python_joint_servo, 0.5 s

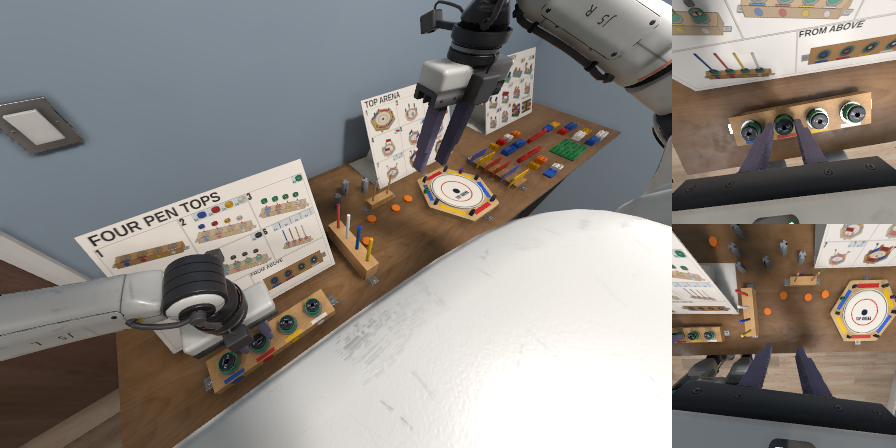R joints 119 84 -94 115 -76 111 -137, 340 -411 308, 0 0 -100, -17 -98 0, 44. L joints 87 17 -109 116 -101 73 -81, 317 29 62, 0 0 -100, -4 -100 0, 39. Torso joints 387. Base. Head -34 51. Camera 133 -43 571, 52 -36 -77, -56 -83 0
right.servo_j([2.080, 1.471, -1.648, 2.011, -1.335, 1.932, -2.386])
right.gripper.move(0.044)
left.servo_j([1.522, 0.298, -1.906, 2.019, -1.771, 1.277, -1.422])
left.gripper.move(0.039)
torso.move(0.387)
base.move(0.000, 0.000, 0.000)
head.move(-0.600, 0.883)

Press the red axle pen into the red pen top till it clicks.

right.servo_j([2.054, 1.434, -1.660, 2.010, -1.341, 1.890, -2.357])
right.gripper.move(0.028)
left.servo_j([1.548, 0.313, -1.884, 2.040, -1.740, 1.295, -1.426])
left.gripper.move(0.044)
head.move(-0.598, 0.884)
